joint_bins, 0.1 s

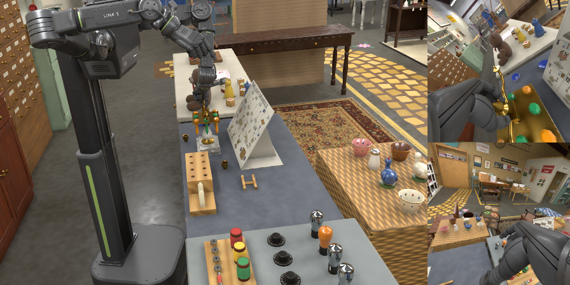R joints 4 113 9 111 101 -49 64, 501 -361 623, 21 44 -87, 90 -44 0, 53, tips 12 -5 104, 12 84 105, 5 37 62, -8 34 55, -18 33 50. L joints 94 22 -140 105 96 -76 -161, 367 208 224, 0 0 -100, 53 -85 0, 24, tips 14 -21 104, 22 -57 105, 6 -58 105, -9 -36 47, -18 -35 43. Torso joints 921. Base. Camera 762 -1557 961, -18 87 -46, 98 17 -7

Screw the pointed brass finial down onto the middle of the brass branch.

128 128 128 128 128 128 128 167 128 128 128 128 128 128 128 128 128 128 128 128 128 128 128 125 137 133 121 144 132 146 104 127 128 128 127 128 128 128 128 128 128 128 130 128 129 130 128 128 128 128
